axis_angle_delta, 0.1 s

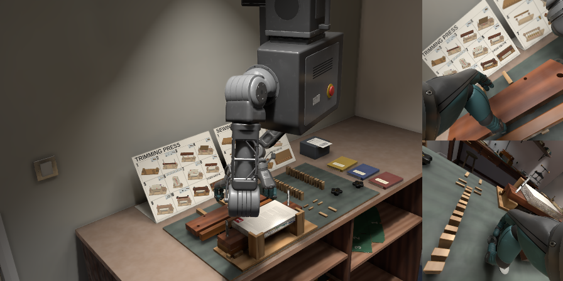R 245 -229 6, 0 0 -100, -81 58 0, 9, tips 18 30 106, 18 64 107, 6 44 72, -10 40 63. L 310 10 91, 0 0 -100, -96 27 0, 86, tips 15 4 124, 23 -97 125, 6 -97 125, -10 -40 66. Base. Camera -661 1316 1059, 57 -72 -39, -80 -60 -6

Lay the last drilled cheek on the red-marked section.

right position: 0.0 0.0 1.5; gripper: 0.0; thumb: 0.0 0.4 -0.1; index: 0.0 -0.4 -0.1; middle: 0.0 0.0 -0.3; ring: 0.0 0.0 -0.2
left position: 0.0 0.0 0.0; thumb: 0.0 0.0 0.0; index: 0.1 0.0 0.0; middle: -0.1 0.0 0.0; ring: 0.0 0.0 0.0
base: 0.0 0.0 0.0
